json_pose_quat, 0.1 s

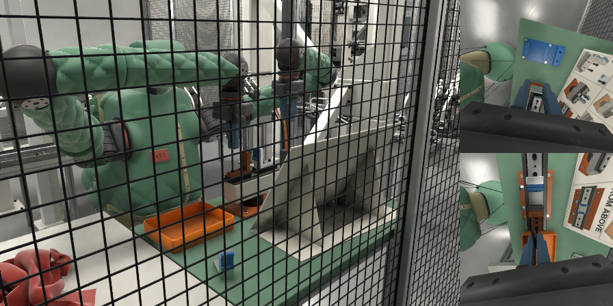R 487 7 1031, 0 0 -100, 98 20 0, 5. L 457 276 1066, 0 0 -100, 100 -1 0, 25. Camera 1281 -689 1310, -73 63 -28, 66 75 -2
{"right": {"position": [0.487, 0.007, 1.031], "rotation": [0.001, -0.634, -0.774, -0.001], "gripper": 0.005}, "left": {"position": [0.457, 0.276, 1.066], "rotation": [0.001, -0.710, -0.704, -0.001], "gripper": 0.025}}

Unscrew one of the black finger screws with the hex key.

{"right": {"position": [0.483, 0.006, 1.030], "rotation": [0.001, -0.420, -0.908, 0.000], "gripper": 0.000}, "left": {"position": [0.457, 0.275, 1.066]}}
